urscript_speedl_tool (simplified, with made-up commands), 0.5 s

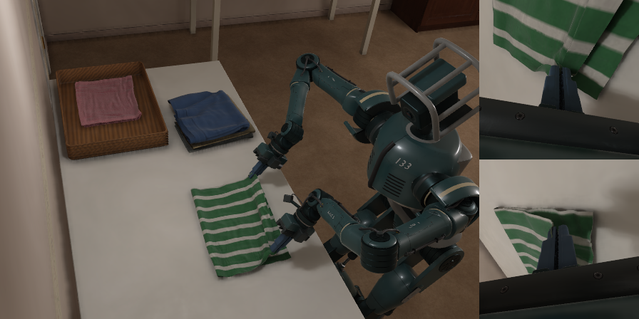R 139 1274 1352, -56 80 -20, 75 60 27, 2. L 202 1276 1036, -55 81 -21, 76 59 28, 3. Base. Camera 2097, 5 66 75, 100 -7 0

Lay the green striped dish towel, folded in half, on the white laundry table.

right: speedl(in_tool([-0.001, 0.029, 0.015, -0.02, 0.00, 0.00]), a=5)
right: rq_move(254)
left: speedl(in_tool([-0.001, 0.027, 0.012, -0.02, 0.00, 0.00]), a=5)
left: rq_move(243)
set_base([0.000, 0.000, 0.000])
